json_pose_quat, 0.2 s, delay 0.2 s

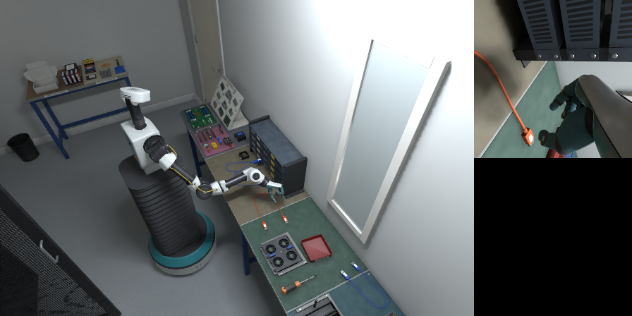R 510 -626 86, -12 -64 -76, 99 -13 -5, 21, tips 15 22 124, 15 72 126, 7 43 74, -10 41 65, -21 39 59. Base. Camera -241 -1477 1564, 36 62 -70, 83 -55 -6
{"arm": {"position": [0.510, -0.626, 0.086], "rotation": [0.213, 0.698, 0.625, -0.275], "gripper": 0.021, "thumb": [0.015, 0.022, 0.124], "index": [0.015, 0.072, 0.126], "middle": [0.007, 0.043, 0.074], "ring": [-0.010, 0.041, 0.065], "little": [-0.021, 0.039, 0.059]}, "base": [0.000, 0.000, 0.000]}

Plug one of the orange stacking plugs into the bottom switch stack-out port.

{"arm": {"position": [0.499, -0.680, 0.060], "rotation": [0.205, 0.754, 0.560, -0.276], "gripper": 0.020, "ring": [-0.010, 0.041, 0.066], "little": [-0.021, 0.039, 0.058]}}
